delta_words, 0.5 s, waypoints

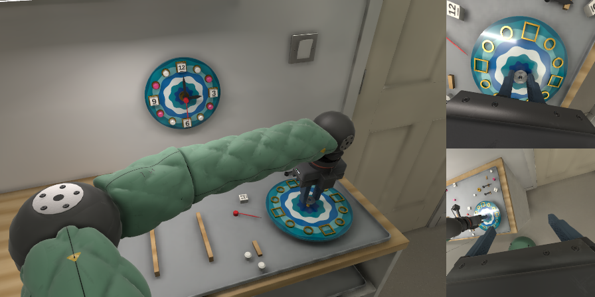R 539 232 586, -26 93 28, 94 17 30, 110. L 212 521 538, -4 99 12, 96 0 29, 27. Camera 583, -1 57 82, 100 2 0

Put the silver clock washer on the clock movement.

R near 1 L left 1 down 13 close 27
